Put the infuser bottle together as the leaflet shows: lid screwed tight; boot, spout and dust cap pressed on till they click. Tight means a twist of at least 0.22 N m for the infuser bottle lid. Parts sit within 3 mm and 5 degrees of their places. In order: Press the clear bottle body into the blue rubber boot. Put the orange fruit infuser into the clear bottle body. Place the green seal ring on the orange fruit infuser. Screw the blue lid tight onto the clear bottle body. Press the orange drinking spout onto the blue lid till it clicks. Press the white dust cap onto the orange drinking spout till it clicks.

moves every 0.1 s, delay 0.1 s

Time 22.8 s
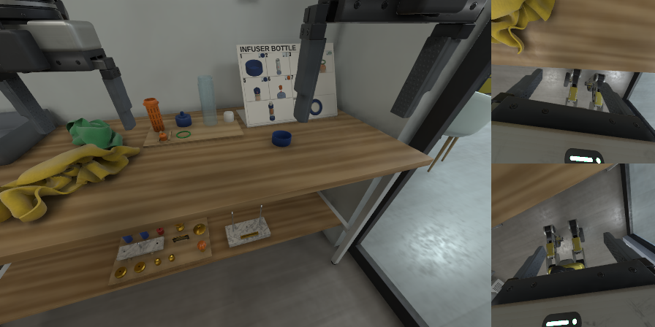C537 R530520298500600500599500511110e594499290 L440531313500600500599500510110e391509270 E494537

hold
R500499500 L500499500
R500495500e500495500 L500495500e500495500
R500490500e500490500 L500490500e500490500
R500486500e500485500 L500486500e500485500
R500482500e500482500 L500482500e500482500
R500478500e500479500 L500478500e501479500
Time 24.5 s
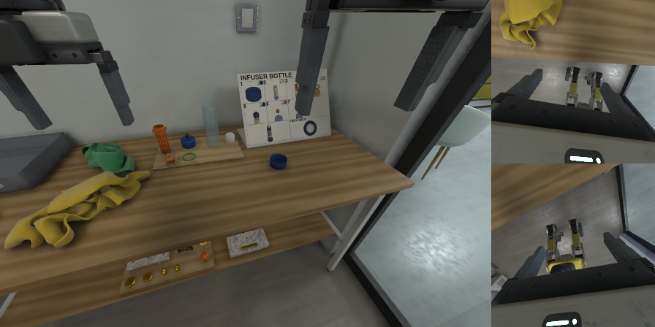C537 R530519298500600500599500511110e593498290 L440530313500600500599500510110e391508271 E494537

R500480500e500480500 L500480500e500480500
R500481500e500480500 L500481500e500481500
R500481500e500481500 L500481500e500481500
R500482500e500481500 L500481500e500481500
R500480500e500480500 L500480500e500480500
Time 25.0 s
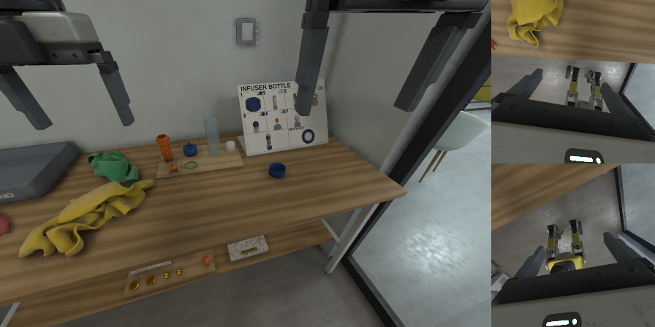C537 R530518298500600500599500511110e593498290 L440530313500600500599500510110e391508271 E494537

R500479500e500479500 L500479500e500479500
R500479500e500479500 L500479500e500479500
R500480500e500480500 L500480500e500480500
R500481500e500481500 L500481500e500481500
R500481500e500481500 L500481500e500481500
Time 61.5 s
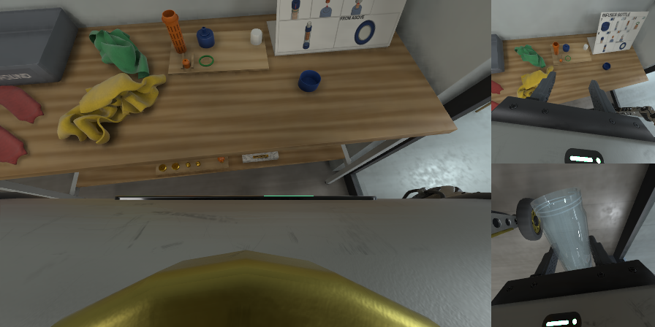C569 R593711246506598479596500527056e592585258 L447490306521570569596500470064e378496260 E500569

hold
hold
hold
hold
R500496500e500496500 L500496500e500496500
R500489500e500489500 L500489500e500489500
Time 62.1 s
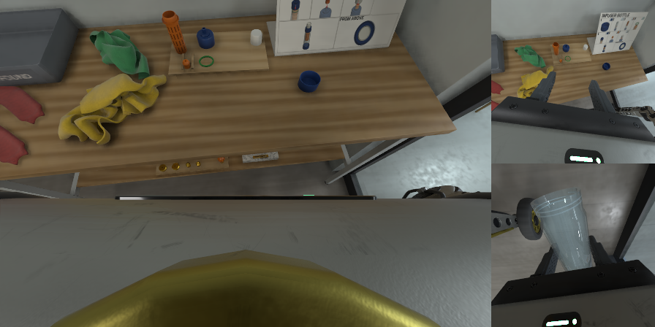C569 R593711245506598479596500527056e592585258 L447489306521570569595500470064e378495260 E500569

R500480500e502481501 L500481500e500481500
R500474500e505474503 L500475500e501477501
R500473500e506473504 L500473500e502475502
R500476500e503476503 L500476500e501478501
R500479500e501479501 L500479500e500479500
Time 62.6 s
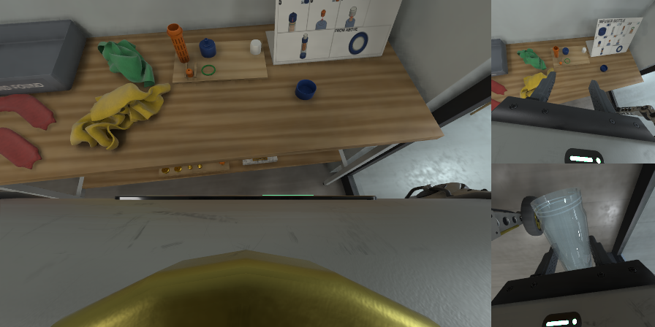C569 R593709246506598479596500527056e593585259 L447488306521570569595500470064e379496260 E500569

R500480500e500480500 L500481500e500480500
R500484500e495484497 L500485500e498483499
R500492499e493491495 L500492500e498489498
Re495498496
hold
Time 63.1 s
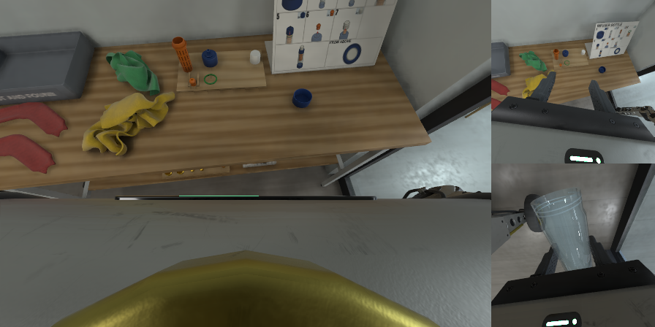C568 R593711245506598479596500527056e592585258 L447490306521570569596500470064e378496260 E500569

hold
hold
hold
B501500494
B504500482
B506500468
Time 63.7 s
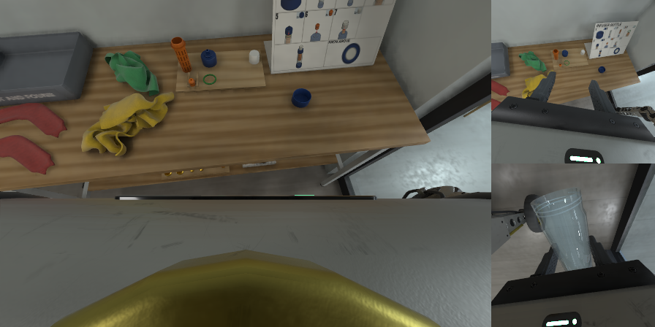C568 R593711246506598479596500527056e592585259 L447490306521570569595500470064e378495259 E500569

B509500455
L501500501 B511499444
B513499435
R500500499 B513499428
B514499425
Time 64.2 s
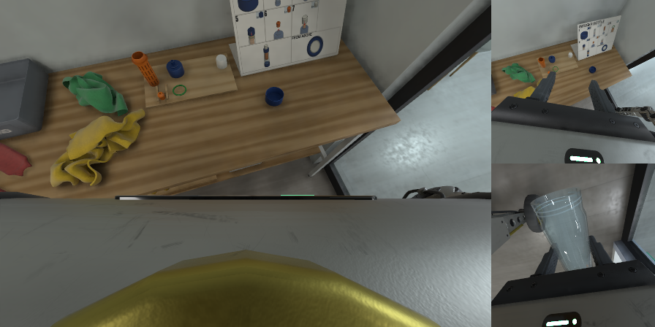C569 R593711245506598479596500527056e591585260 L447490306521570569595500470064e378495256 E500569

B514499424
B514499426
B513499430
B512499437
B510500447
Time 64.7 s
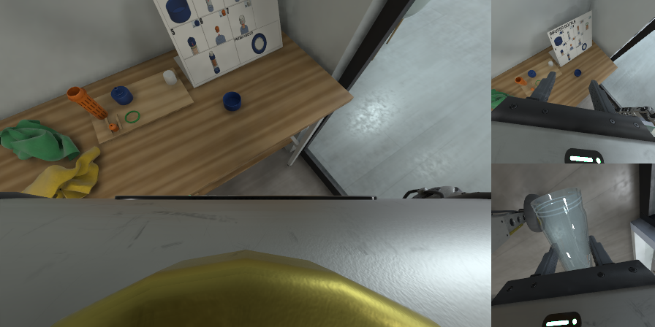C569 R593711245506598479596500527056e591585259 L447490306521570569595500470064e378495256 E500569

B508500458
R500499501 B506500471
B503500485
L499500499
R500500501
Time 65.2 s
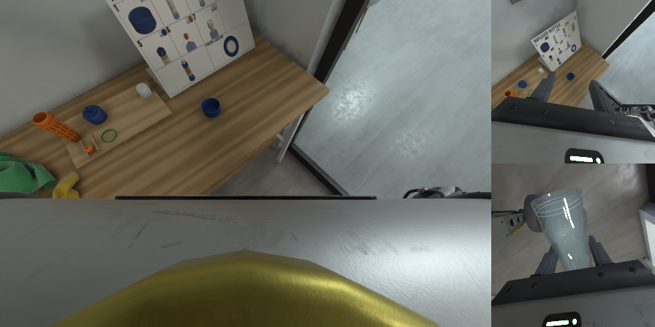C569 R593711245506598479596500527056e592585258 L447490306521570568596500470064e378495259 E500569

hold
R500500500
hold
hold
hold
E510492
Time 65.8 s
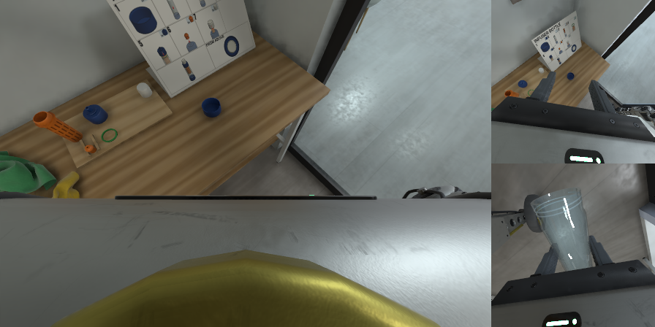C569 R593711246506598479596500527056e592585258 L447490306521570569595500470064e378495259 E500569

E535474
E568451
E594432
E601427
E586438
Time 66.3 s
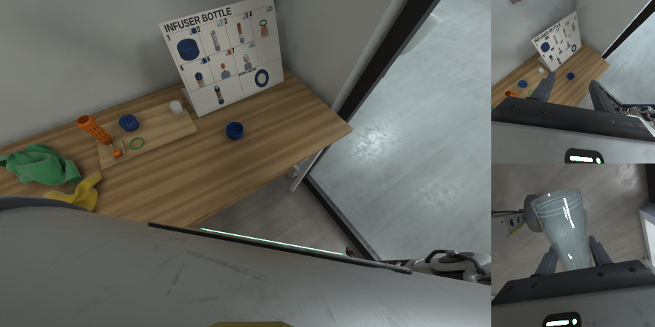C559 R593713222501598478600500505056e594588234 L463492313536570562587500450064e387498283 E513559

E554460
hold
hold
hold
hold
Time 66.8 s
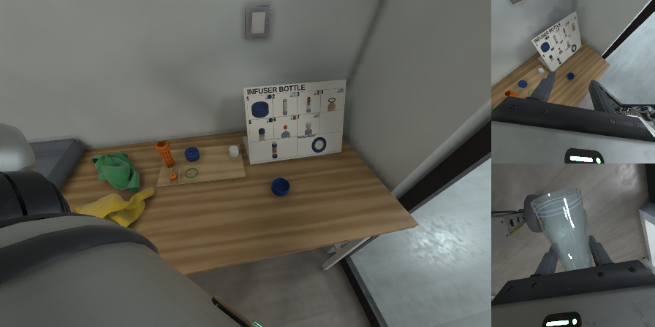C547 R586718191495598479597500475056e591592203 L489496317553570549568500426064e407502311 E530547

hold
hold
R506490510502499500500 L494510506499497502500
R513479522503498501500 L486522512497494503500
R520469531504498501500 L479533519495491504500
R521465535505498502500 L475539523494490505500
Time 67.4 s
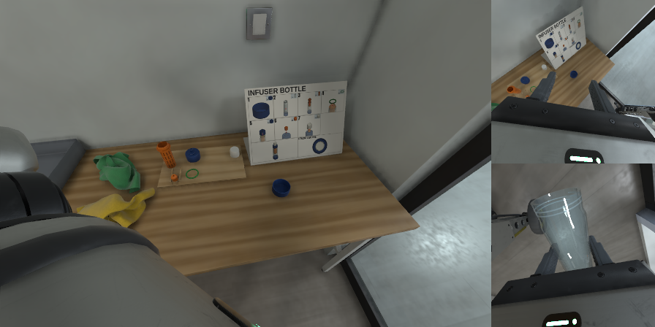C546 R589712197494598482597501477056e596588204 L485502320548572549572500430064e405505311 E530547

R522463537506498502500 L473542524493489506500
R520462537506497502500 L472543524492488506500
R519460537507497500500 L472543524492488506500
R518459536507497499500 L472543524493488505500
R516457536508497497500 L472542524493488505500
